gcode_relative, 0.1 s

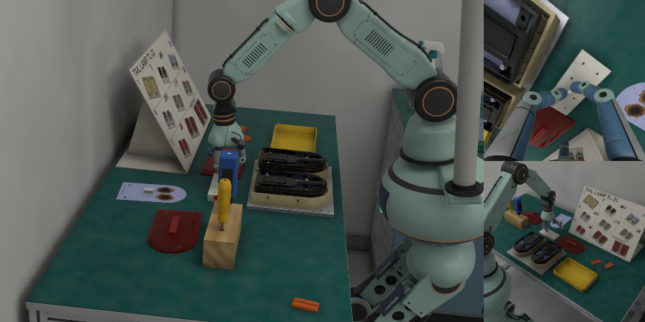R 489 45 60, -13 -3 -99, 99 8 -13, 74, tips 0 -3 144, 17 10 148, -97 56 127. Base. Camera 321 1789 871, 7 -91 -40, -99 -10 6

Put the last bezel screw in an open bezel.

G91 G1 X-1.6 Y1.3 Z-0.5 A2.2 B0.7 C2.0 S73.3
